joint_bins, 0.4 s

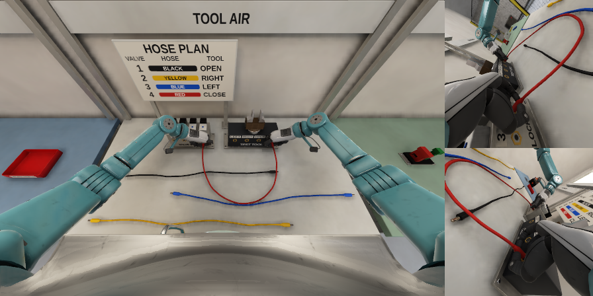R joints 42 31 -37 56 90 -66 -99, 531 -236 52, 26 11 -96, 0 99 12, 1, tips 19 35 106, 23 57 107, 6 45 63. L joints 41 20 -44 66 76 -56 -79, 526 89 52, 26 -11 -96, -2 99 -12, 2, tips 19 -35 106, 18 -58 107, 6 -45 63. Torso joints 410. Base. Head 0 56. Camera 107 0 635, 57 0 -82, 0 -100 0

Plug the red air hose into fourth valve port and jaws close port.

133 122 131 114 129 131 114 0 129 131 126 129 126 126 128 128 128 131 124 130 118 129 133 117 1 128 124 125 129 131 125 128 128 128 128 128 128 128 128 128
